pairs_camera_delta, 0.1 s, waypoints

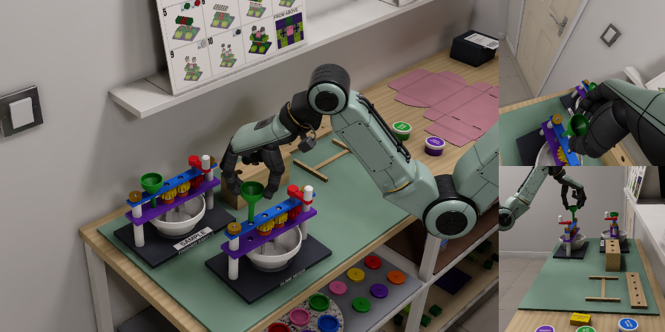R 5 42 1275, -4 82 58, -96 -20 22, 41, tips 20 24 149, 31 84 150, 8 84 150, -14 52 68. Base. Camera 1000, 3 -82 -57

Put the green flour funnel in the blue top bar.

position x=+0 y=+3 z=+2 rotation rx=+0.2 ry=-0.4 rz=+0.7 grip=-15 thumb thumb_x=+0 thumb_y=+11 thumb_z=-2 index index_x=-1 index_y=-5 index_z=-1 middle middle_x=+0 middle_y=-5 middle_z=-2 ring ring_x=+0 ring_y=+0 ring_z=+0 | base forward=+0 left=+0 turn_left=+0.0
